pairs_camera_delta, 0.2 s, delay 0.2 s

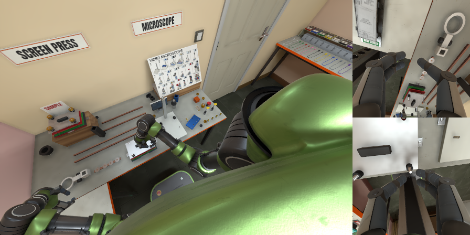R -177 181 779, 17 54 82, 86 -49 14, 19, tips 0 -19 145, 12 18 146, -12 18 146. L -525 389 572, 0 52 85, -66 -64 40, 24, tips 0 21 145, 12 -20 146, -12 -20 146. Base. Camera 879, 0 -52 -85

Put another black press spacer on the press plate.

R: position x=+1 y=-10 z=-17 rotation rx=+1.8 ry=-8.4 rz=+5.1 grip=+6 thumb thumb_x=+0 thumb_y=-3 thumb_z=+0 index index_x=+0 index_y=+3 index_z=+0 middle middle_x=+0 middle_y=+3 middle_z=+0 | L: position x=+0 y=+0 z=+0 grip=+1 thumb thumb_x=+0 thumb_y=+0 thumb_z=+0 index index_x=+0 index_y=+0 index_z=+0 middle middle_x=+0 middle_y=+0 middle_z=+0
